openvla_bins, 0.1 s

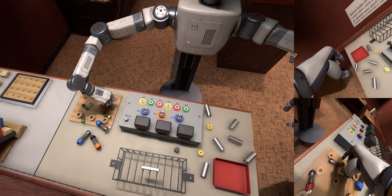R -230 17 914, 5 47 88, 99 8 -9, 17, tips 15 24 124, 16 69 125, 7 43 74, -10 40 67, -22 39 60. L 475 60 510, 4 47 88, 22 -86 45, 24, tips 15 -20 124, 15 -74 125, 6 -43 75, -10 -40 66, -22 -39 60. Base. Camera 854, -4 -47 -88

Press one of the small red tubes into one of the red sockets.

128 132 134 128 128 128 45 128 128 128 128 128 128 128 128 128 128 128 128 128 128 128 128 128 128 128 128 128 64 128 128 128 128 128 128 128 128 128 128 128 128 128 128 128 128 128 128
